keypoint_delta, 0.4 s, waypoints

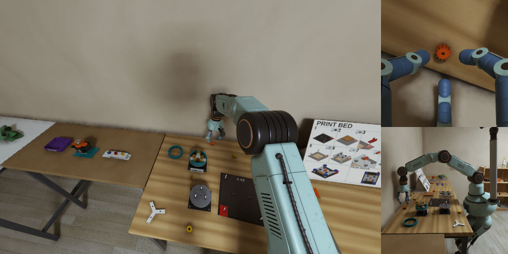R 135 599 559, 0 100 0, -97 0 23, 42, tips 0 -29 146, 25 14 146, -25 15 147. Base. Camera 669, 0 68 74, 100 0 0

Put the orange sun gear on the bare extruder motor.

R500519506506501509494501491t500499500i500500500m500500499
